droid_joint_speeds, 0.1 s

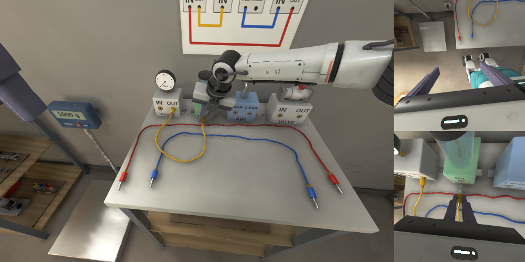R joints 102 15 -112 76 -84 56 -112, 609 -28 51, 31 18 -93, -10 -97 -22, 15. L joints -1 137 43 109 -32 101 -135, 282 245 358, 0 0 -100, 0 -100 0, 128. Torso joints 364. Base. Head 0 46. Camera 151 0 454, 70 0 -72, 0 -100 0

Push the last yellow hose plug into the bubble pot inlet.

[-0.06, -0.08, 0.04, -0.24, 0.06, 0.04, -0.17, 1.00, 0.00, 0.00, 0.00, 0.00, 0.00, 0.00, 0.00, 0.00, 0.000, 0.000, 0.000, 0.00, 0.00, 0.00]
